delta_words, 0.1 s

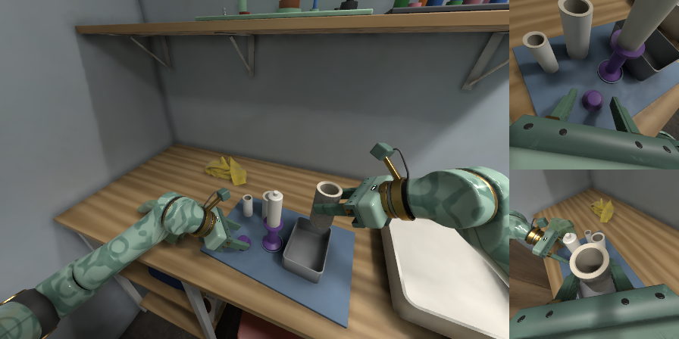R 161 298 309, -58 59 56, 70 -1 72, 50. L -42 459 338, 62 74 26, 39 0 -92, 61. Base. Camera 510, 0 56 83, 100 0 0

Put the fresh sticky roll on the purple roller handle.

R right 0 close 10 L right 2 up 37 away 16 cw 4 open 15 B500500500
